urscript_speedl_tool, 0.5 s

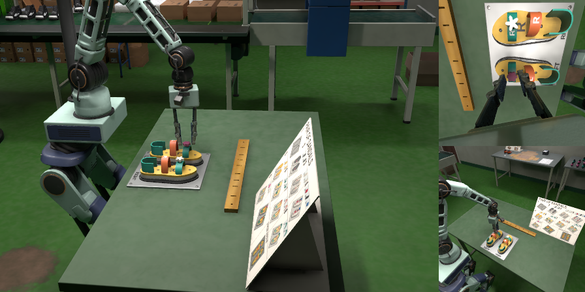R -131 699 1520, 0 100 0, -99 0 -14, 33. Base. Camera 1616, -1 43 90, 100 3 0

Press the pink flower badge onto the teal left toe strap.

speedl(in_tool([0.000, 0.001, -0.159, 0.00, 0.00, 0.00]), a=5)
rq_move(126)
set_base([0.000, 0.000, 0.000])
